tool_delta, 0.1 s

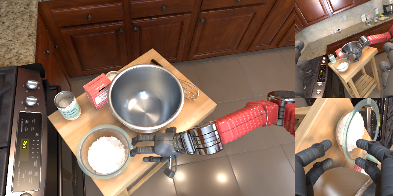R -5 715 217, -70 71 7, -70 -71 7, 39, tips 18 -27 147, 18 28 147, -18 28 147, -18 -28 147. L 90 313 -285, -8 7 99, 93 37 5, 126, tips 18 74 147, 18 -74 147, -18 -74 147, -18 74 147. Camera 1738, 2 87 50, 100 -2 0

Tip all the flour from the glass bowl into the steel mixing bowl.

R500501531500501500491t500506500i500495500m500495500r500505500 L500500500
